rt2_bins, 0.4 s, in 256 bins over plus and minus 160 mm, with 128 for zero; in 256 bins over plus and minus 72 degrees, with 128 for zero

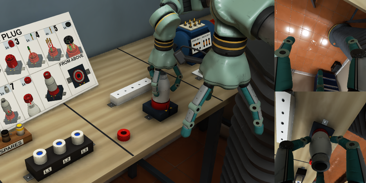R 445 -140 99, 0 0 -100, -50 87 0, 59, tips 0 -37 146, 33 21 146, -32 18 146. L 402 316 305, 0 0 -100, 0 -100 0, 142, tips 0 82 147, 71 -41 147, -71 -41 147. Camera 613 891 729, -7 -85 -53, -100 7 2

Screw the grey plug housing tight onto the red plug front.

0 128 128 128 129 128 215 150 128 128 128 128 128 128 128 128 128 128 128 128 128 128 128 0 128 128 128 128 128 128 128 128 128
